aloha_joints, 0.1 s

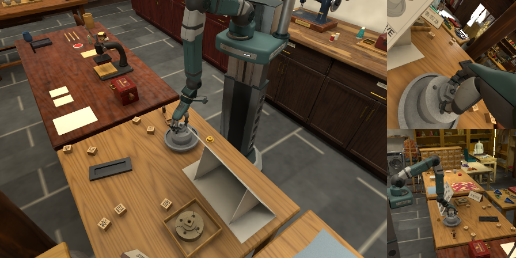R joints 5 62 120 -39 3, 519 -22 99, 1 3 -100, 99 -13 0, 45, tips 15 16 124, 22 76 126, 4 76 125. Torso joints 870. Base. Camera 1170 599 958, -55 -46 -70, -63 78 -1
[0.085, 1.074, 2.094, -0.676, 0.052, 0.47, 0.015, 0.016, 0.124, 0.022, 0.076, 0.126, 0.004, 0.076, 0.125, 0.870, 0.000, 0.000, 0.000]

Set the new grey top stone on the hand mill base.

[0.085, 1.073, 2.095, -0.676, 0.051, 0.31, 0.017, 0.042, 0.118, 0.021, 0.058, 0.122, 0.004, 0.067, 0.123, 0.870, 0.000, 0.000, 0.000]
